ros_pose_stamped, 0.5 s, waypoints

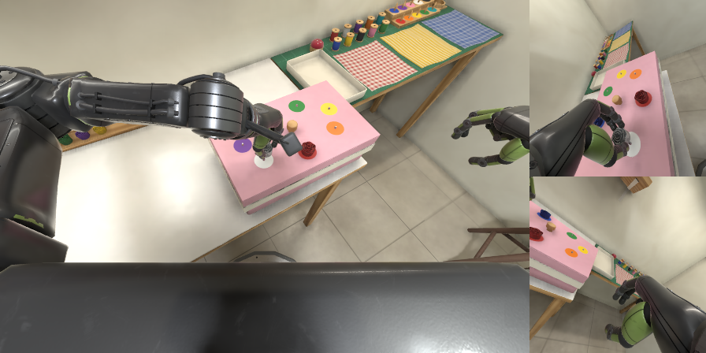R 342 -419 218, 26 1 -96, 93 25 26, 43, tips 15 18 124, 24 76 125, 6 76 125, -10 40 66, -21 39 59. L 372 -7 176, 0 -1 -100, -86 50 0, 25, tips 16 -27 124, 24 -65 125, 6 -69 125, -10 -44 55, -22 -42 51. Base. Head 0 62. Camera 85 -2 572, 47 0 -88, 0 -100 0
right_pose: {position: {x: 0.3422, y: -0.4193, z: 0.2182}, orientation: {x: 0.604, y: 0.785, z: 0.086, w: 0.102}}
right_gripper: {position: 0.0430}
right_thumb: {thumb_x: 0.0147, thumb_y: 0.0180, thumb_z: 0.1238}
right_index: {index_x: 0.0240, index_y: 0.0760, index_z: 0.1250}
right_middle: {middle_x: 0.0061, middle_y: 0.0760, middle_z: 0.1250}
right_ring: {ring_x: -0.0100, ring_y: 0.0404, ring_z: 0.0661}
right_little: {little_x: -0.0211, little_y: 0.0395, little_z: 0.0593}
left_pose: {position: {x: 0.3719, y: -0.0066, z: 0.1764}, orientation: {x: 0.499, y: -0.867, z: 0.003, w: 0.000}}
left_gripper: {position: 0.0254}
left_thumb: {thumb_x: 0.0156, thumb_y: -0.0267, thumb_z: 0.1240}
left_index: {index_x: 0.0244, index_y: -0.0653, index_z: 0.1253}
left_middle: {middle_x: 0.0059, middle_y: -0.0688, middle_z: 0.1251}
left_ring: {ring_x: -0.0102, ring_y: -0.0436, ring_z: 0.0555}
left_little: {little_x: -0.0222, little_y: -0.0422, little_z: 0.0509}
base: {forward: 0.0000, left: 0.0000, turn_left: 0.000}
head: {pan: -0.002, tilt: 1.080}

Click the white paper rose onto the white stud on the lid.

right_pose: {position: {x: 0.3421, y: -0.4195, z: 0.2181}, orientation: {x: 0.604, y: 0.785, z: 0.086, w: 0.102}}
right_gripper: {position: 0.0433}
right_thumb: {thumb_x: 0.0148, thumb_y: 0.0177, thumb_z: 0.1238}
right_index: {index_x: 0.0240, index_y: 0.0761, index_z: 0.1250}
right_middle: {middle_x: 0.0060, middle_y: 0.0760, middle_z: 0.1250}
right_ring: {ring_x: -0.0101, ring_y: 0.0404, ring_z: 0.0662}
right_little: {little_x: -0.0208, little_y: 0.0395, little_z: 0.0593}
left_pose: {position: {x: 0.3708, y: -0.0091, z: 0.1715}, orientation: {x: 0.495, y: -0.869, z: 0.002, w: 0.000}}
left_gripper: {position: 0.0106}
left_thumb: {thumb_x: 0.0179, thumb_y: -0.0508, thumb_z: 0.1160}
left_index: {index_x: 0.0217, index_y: -0.0542, index_z: 0.1213}
left_middle: {middle_x: 0.0060, middle_y: -0.0547, middle_z: 0.1200}
left_ring: {ring_x: -0.0103, ring_y: -0.0439, ring_z: 0.0551}
left_little: {little_x: -0.0218, little_y: -0.0422, little_z: 0.0509}
base: {forward: 0.0001, left: -0.0001, turn_left: 0.000}
